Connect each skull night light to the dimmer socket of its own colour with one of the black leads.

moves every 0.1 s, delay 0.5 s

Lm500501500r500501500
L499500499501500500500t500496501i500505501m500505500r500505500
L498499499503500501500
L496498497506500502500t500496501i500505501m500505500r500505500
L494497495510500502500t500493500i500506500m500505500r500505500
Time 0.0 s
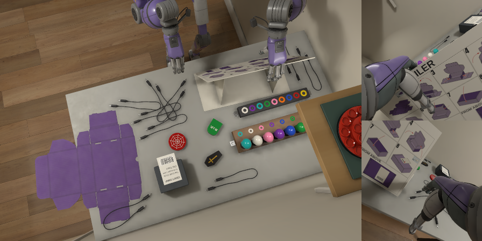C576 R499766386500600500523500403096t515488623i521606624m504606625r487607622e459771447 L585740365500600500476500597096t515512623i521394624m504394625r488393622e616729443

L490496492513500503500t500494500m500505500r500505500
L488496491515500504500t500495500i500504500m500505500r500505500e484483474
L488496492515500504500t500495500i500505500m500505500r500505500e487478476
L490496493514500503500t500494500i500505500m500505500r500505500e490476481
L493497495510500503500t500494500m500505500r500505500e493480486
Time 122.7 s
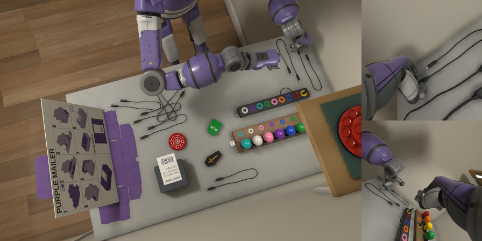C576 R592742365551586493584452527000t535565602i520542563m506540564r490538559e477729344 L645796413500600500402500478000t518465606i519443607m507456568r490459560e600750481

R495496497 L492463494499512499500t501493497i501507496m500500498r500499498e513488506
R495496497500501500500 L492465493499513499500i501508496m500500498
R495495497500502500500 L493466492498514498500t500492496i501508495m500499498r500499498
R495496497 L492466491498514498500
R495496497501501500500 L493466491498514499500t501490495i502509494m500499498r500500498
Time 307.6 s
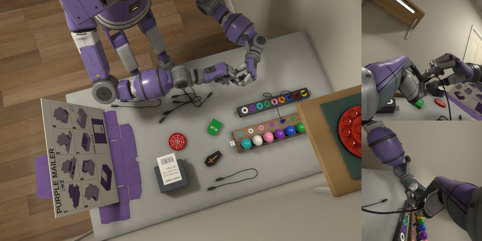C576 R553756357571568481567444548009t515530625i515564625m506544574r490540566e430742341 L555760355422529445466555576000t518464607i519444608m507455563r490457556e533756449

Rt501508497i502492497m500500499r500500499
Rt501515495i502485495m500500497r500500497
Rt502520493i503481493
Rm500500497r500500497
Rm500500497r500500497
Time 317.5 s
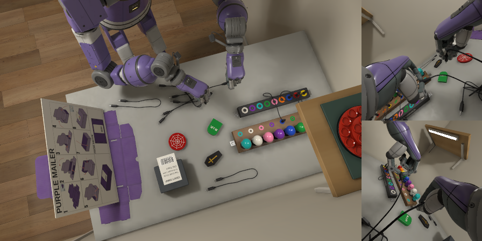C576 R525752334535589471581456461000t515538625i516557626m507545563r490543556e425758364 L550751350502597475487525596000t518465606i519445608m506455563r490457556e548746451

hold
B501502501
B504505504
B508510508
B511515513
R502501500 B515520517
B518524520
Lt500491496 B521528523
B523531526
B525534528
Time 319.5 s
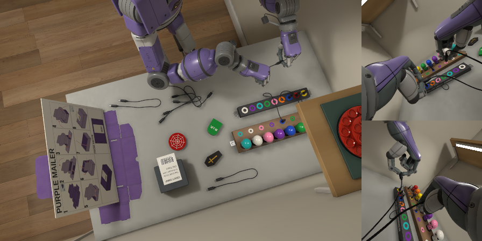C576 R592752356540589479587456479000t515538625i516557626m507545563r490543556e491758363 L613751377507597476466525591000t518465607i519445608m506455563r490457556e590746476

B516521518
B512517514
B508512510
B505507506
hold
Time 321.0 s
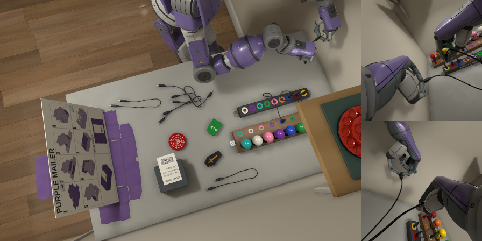C576 R631752378543589485589456492000t515538625i516557626m507545563r490543556e526758370 L649751401510597478454525585000t518465607i519445608m506455563r490457556e611746495

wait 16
Li502510493m500499499
hold
hold
hold
hold
hold
hold
hold
hold
hold
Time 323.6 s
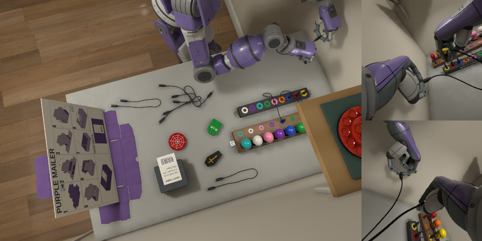C576 R631752378543589485589456492000t515538625i516557626m507545563r490543556e526758370 L649751401510597478454525585000t518465607i519445608m506454562r490457556e611746495

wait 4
R500500499
R498503496500501502500 L498500497499501502500
R496506490501501504500 L494501494497501504500
R493509480502502507500 L489501488493502507500
R489511470503504511500 L485502483491503510500
R485512460503505514500 L480504478489505513500
R483514454503505515500 L477505475487505515500
R483520453503506515500 L475505472485505516500
R485526457503506515500 L475504472485505516500
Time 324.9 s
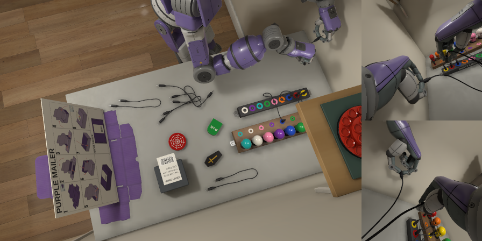C576 R630753375539591485591459490000t515538625i516557626m507545563r490543556e526757368 L647751400506597475454525585000t518465607i519445608m506454562r490457556e610747493

R490533470502504511500 L479504477488505514500
R494537484502502506500 L485503483491504511500
R497532494501501503500 L491502490494502507500
R499519498 L496501496
R500509500 L498501499499500501500
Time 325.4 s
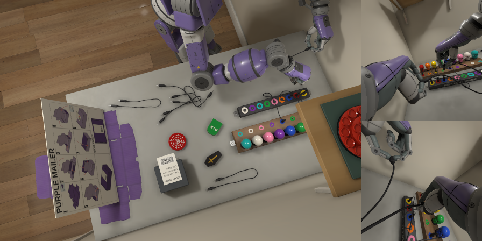C576 R620763353513598488597484480000t515538625i516557626m507545563r490543556e524752357 L634753386479586454454533582000t518465607i519445608m506454562r490457556e603753487

hold
R500500501
hold
hold
hold
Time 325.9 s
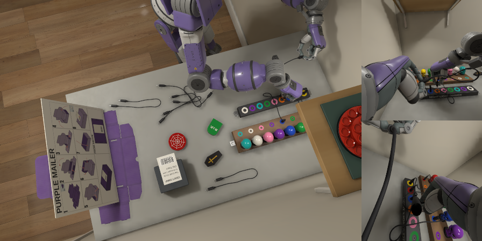C576 R618777347504599490597493477000t515538625i516557626m507545563r490543556e521754358 L628754379465577446453536581000t518465607i519445608m506454562r490457556e600755484

hold
hold
hold
hold
hold
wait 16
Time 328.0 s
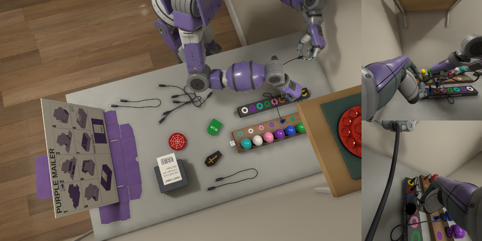C576 R618777347505599490597493477000t515538625i516557626m507545563r490543556e521754358 L628754379465576446453536580000t518465607i519445608m506454562r490457556e600755484

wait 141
R498501498
R495502496
R496504497
R499506500
R504505505
R508502509
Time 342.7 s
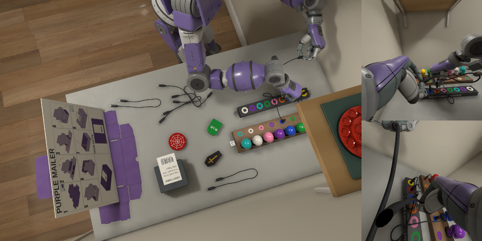C576 R618777347505599490597493477000t515538625i516557626m507545563r490543556e520754358 L628754379465576446453536580000t518465607i519445608m506454562r490457556e600755484

R510500511
R509500510
R503499504
R497497497
R493495493
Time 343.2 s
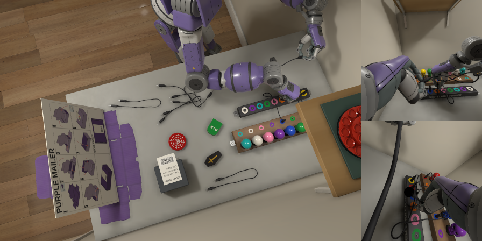C576 R617779347505599490597493477000t515538625i516557626m507545563r490543556e521754359 L628754379465576446453536580000t518465607i519445608m506454562r490457556e600755484

R493494492
R496496495
hold
hold
hold
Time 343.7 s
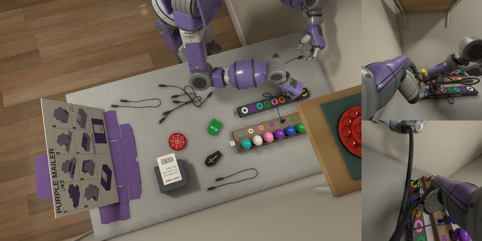C576 R619779349505599490597493477000t515538625i516557626m507545563r490543556e522754360 L628754379465576446453536580000t518465607i519445608m506454562r490457556e600755484

hold
hold
hold
hold
hold
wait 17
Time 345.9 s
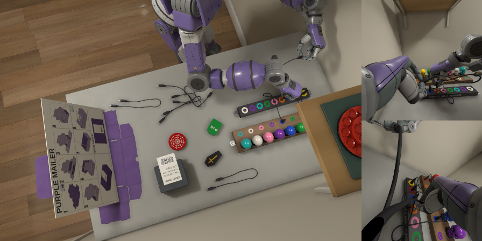C576 R618777347505599490597493477000t515538625i516557626m507545563r490543556e521754359 L628754379465576446453536580000t518465607i519445608m506454562r490457556e600755484

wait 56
R500501498503500500500
R500503497506500500500
R500505498505500500500
R500507499
R499508500
R499508500
R499505499
hold
hold
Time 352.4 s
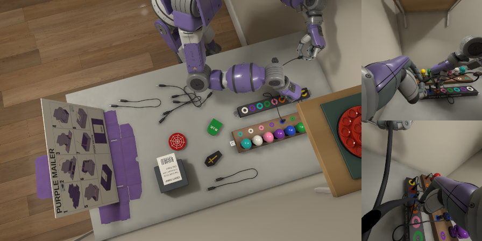C576 R618779347505600496597495476000t515538625i516557626m507545563r490543556e521754358 L628754379465576446453536580000t518465607i519445608m506454562r490457556e600755484

R500503500
hold
hold
hold
hold
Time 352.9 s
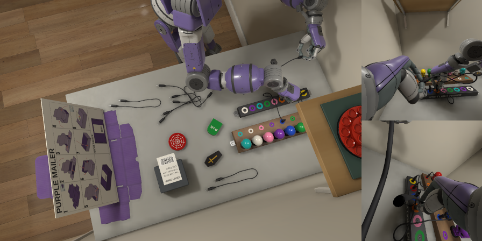C576 R618781347505600496597494476000t515538625i516557626m507545563r490543556e520754359 L628754379465576446453536580000t518465607i519445608m506454562r490457556e600755484

hold
hold
R500503500t503524490i505476489
R499505500t503525489i505475488
R499506500t503526489
R499506499
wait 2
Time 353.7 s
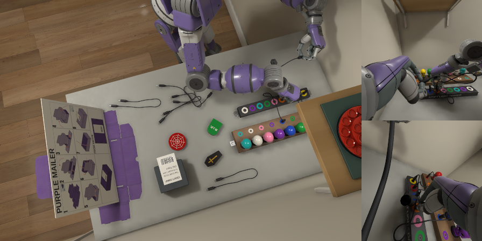C576 R618781347505600496597494476000t515538625i516557626m507545563r490543556e520754359 L628754379465576446453536580000t518465607i519445608m506454562r490457556e600755484

hold
hold
hold
hold
hold
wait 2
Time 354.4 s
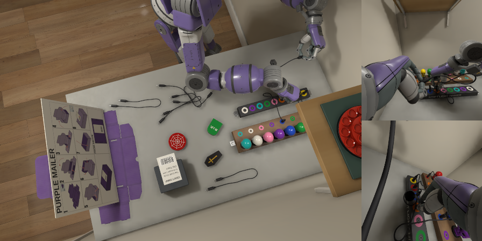C576 R618782347505600496597494476000t515538625i516557626m507545563r490543556e519754359 L628754379465576446453536580000t518465607i519445608m506454562r490457556e600755484

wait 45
R500501500i505475489
R500499500500500500500t503521491i504479491m500500501r500500501
R500499500t501506497i501493497m500500502r500499505
R500499500t501493499i500506499m500497507r500499507
Rt500490500i499509500m500499506r500500507
R500497500t500489500i499509500r500499505 L500500499
R500492500t500493500m500500503r500498504 L500500498499501501500
R500484500t500498500i500501500m500500503 L500500496499501502500
R499470500499498499500 L500499491497502505500
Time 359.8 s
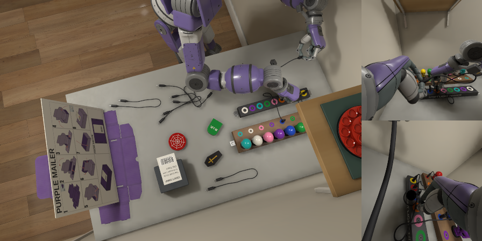C576 R618782347505600496597494476000t515537624i516558626m507545564r490542558e519754359 L628754379465576446453536580000t518465607i519445608m506454562r490457556e600755484

R498458501497495498500m500500502 L499498484495504508500
R497450501494490496500m500500502 L498496479493506510500
R495449501492485494500 L498496476491506512500
R494451501490482492500 L498497475491506512500
R494454501489480492500 L498497474492506512500
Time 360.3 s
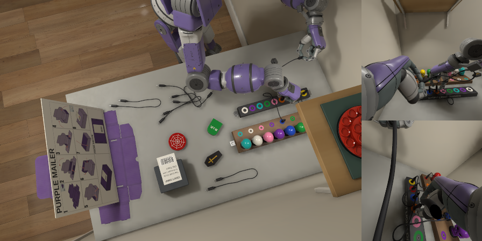C576 R618777347505600496597494477013t515527624i515567625m507543572r490540566e521753357 L628754378463575445453536581000t518465607i519445608m506454562r490457556e600755482

R494456502489479492500 L498496473492506512500
R494457501488478491500 L498496472491506513500e506492473
R494462500487477490500 L497496471490507514500e511488474
R496467499487476490500 L498496470490507514500e508486468
R501478497488478491500 L498496468490507515500
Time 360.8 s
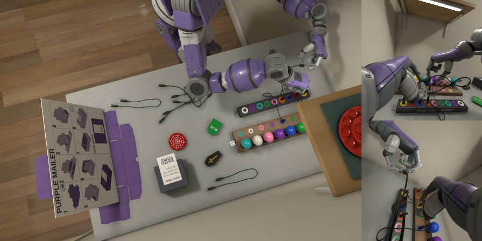C576 R616751347518597484598482502013t515527624i515566625m507543574r490540566e520746347 L626751366443557441454538580000t518465607i519445608m506454562r490457556e602754469

R505492495491483492500 L498497470491506514500
R507503495495489495500 L498498477493505511500
R507509496 L498499486495503506500
R505508498 L500500495498501503500
L500500499
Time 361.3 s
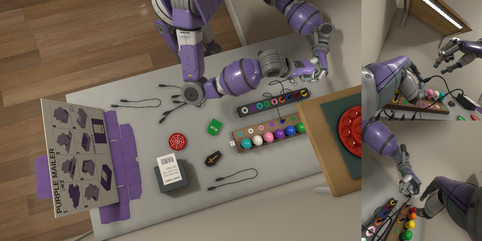C576 R614730347543587475584472547013t515527624i515566625m507543574r490540566e515737337 L624748350424530442455540580000t518465607i519445608m506454562r490457556e605748452

hold
hold
hold
hold
hold
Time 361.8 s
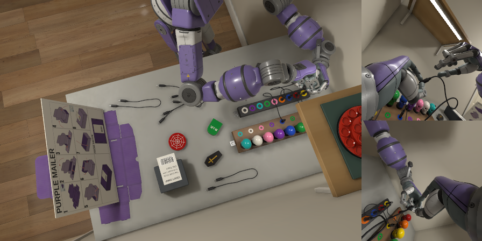C576 R617731345551582476575471559013t515527624i515566625m507543574r490540566e514737337 L622746342417513445454541579000t518465607i519445608m506454562r490457556e604742441

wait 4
R501502500500502500500
R502505499501504500500
R505510498502506500500
R508514496503509500500
R509516498504509500500
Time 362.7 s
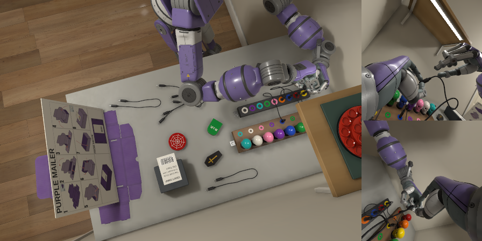C576 R617731345551582476575471559013t515527624i515566625m507543574r490540566e514737337 L622746342417513445454541579000t518465607i519445608m506454562r490457556e604742441

R508518500503509500500
R505515503
R502510503501502500500
R500504502
R500502501500500500500
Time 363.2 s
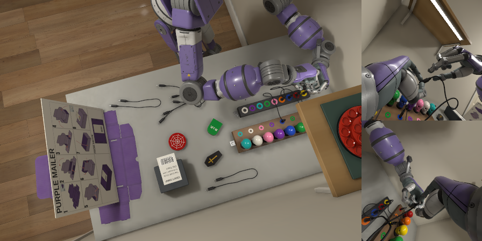C576 R620737343548584473582469548013t515527624i515566625m507543574r490540566e515741341 L622746342417513445454541579000t518465607i519445608m506454562r490457556e604742441

hold
R500500500
Rm499500501
hold
hold
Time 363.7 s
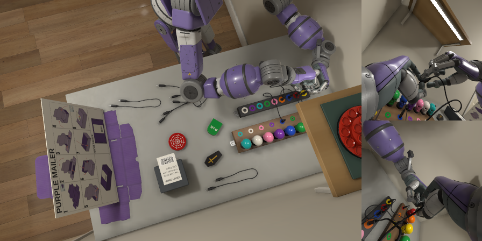C576 R621741344546584472584468544013t515527624i515566625m507543574r490540566e515743344 L622746342417513445454541579000t518465607i519445608m506454562r490457556e604742441

hold
Rm500501500
R500500499
hold
hold
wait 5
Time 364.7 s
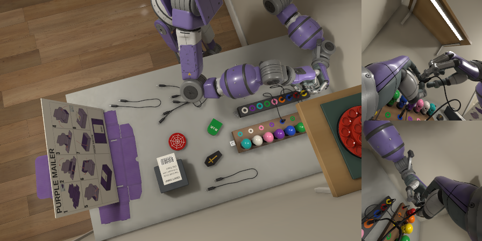C576 R621741344546584472584468544013t515527624i515566625m506544574r490540566e515743343 L622746342417513445454541579000t518465607i519445608m506454562r490457556e604742441

Rt500501500i500498500
Rt500504500i500495500
Ri500495500
Rt500504500i500495500
Rt500504500i500495500
Ri500495500
Rt500504500i501494500
Rt500504500i500499499
Rt500504500i500500499
Rt500503499i501493498
Rt501509497i502486496m500499498r500501498
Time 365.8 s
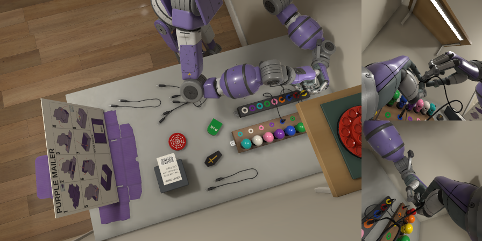C576 R621741344546584472584468544003t515533624i516559626m506544574r490540566e515743343 L622746342417513445454541579000t518465607i519445608m506454562r490457556e604742441

Rt501514494i503480493m500500497r500500497
Rt502516494i504480492m500500497
Rm500500497r500500497
R499500500m500500497r500500497
Rm500500497
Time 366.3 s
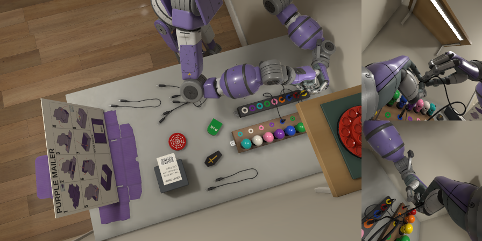C576 R621741344547584472584468544000t515536624i516557626m506544574r490540566e515743343 L622746342417513445454541579000t517465607i519445608m506454562r490457556e604742441

Ri495483493m500500497r500500497
Lt501488494i501508496
Rm500500497r500501497
Ri504481492m500500497
Lt501490494i502510493
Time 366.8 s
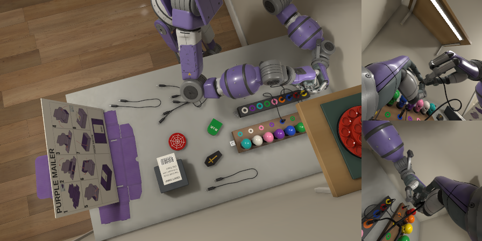C576 R621741344547584472584468544000t516537624i524555626m506544569r490540561e515743343 L622746342417513445454541579002t517467608i519446607m506454562r490457556e604743442

Rm500500498r500501499
Rt501512496i496485494m501500500r500501500
Rt501499500i494500499m500500505r500499505
R501499500t502489502i495517503m500500506r500497507
Rt503488502i497521503m500500506r500498507
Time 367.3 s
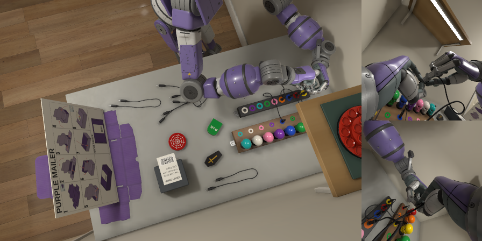C576 R621741344547584472584468544000t515536624i523555626m506544565r490541557e515743343 L622746342417513445454541579000t517465608i519445608m506454562r490457556e604743441

Ri497523503m500500508r500500505
Ri496522503m500500508
Rt500498500i495521503 Lt500493497
Ri497507500
R499497501i500496500m500500499
